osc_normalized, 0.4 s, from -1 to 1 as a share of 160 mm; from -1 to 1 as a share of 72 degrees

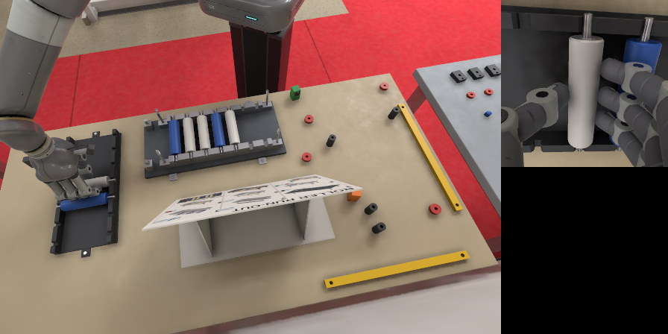R 726 -183 891, 5 4 -100, 80 60 7, 27, tips 0 -27 176, 30 23 178, 0 23 178, -30 23 178. Base. Camera 778 403 1594, -38 -22 -90, -44 90 -3

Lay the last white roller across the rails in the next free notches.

[0.002, 0.002, 0.059, 0.000, 0.000, 0.007, 0.87, 0.000, 0.149, -0.050, 0.000, -0.043, -0.023, 0.000, -0.049, -0.019, 0.000, -0.043, -0.023, 0.000, 0.000, 0.000]
